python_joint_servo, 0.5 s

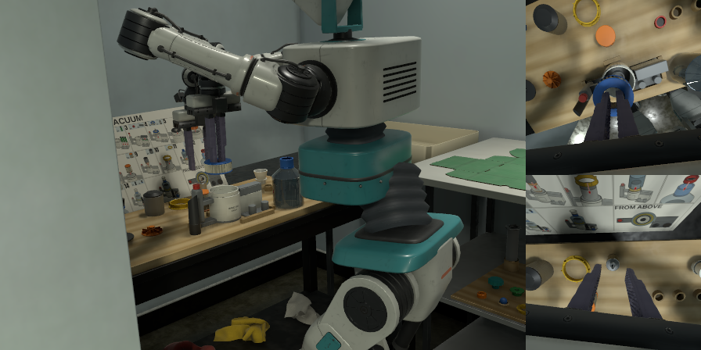R joints 95 5 -101 53 -80 85 -111, 578 -43 120, 0 0 -100, -38 -93 0, 43. L joints 118 27 -109 111 111 -77 54, 390 86 185, 0 1 -100, -39 -92 -1, 11. Torso joints 294. Base. Camera -576 1148 512, 59 -76 -25, -80 -60 -6
right.servo_j([1.657, 0.085, -1.755, 0.918, -1.392, 1.486, -1.937])
right.gripper.move(0.043)
left.servo_j([2.053, 0.476, -1.900, 1.932, 1.942, -1.351, 0.937])
left.gripper.move(0.011)
torso.move(0.294)
base.move(0.000, 0.000, 0.000)

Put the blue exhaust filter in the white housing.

right.servo_j([1.657, 0.084, -1.757, 0.921, -1.395, 1.482, -1.934])
left.servo_j([1.992, 0.429, -1.943, 1.936, 1.868, -1.268, 1.005])
left.gripper.move(0.013)
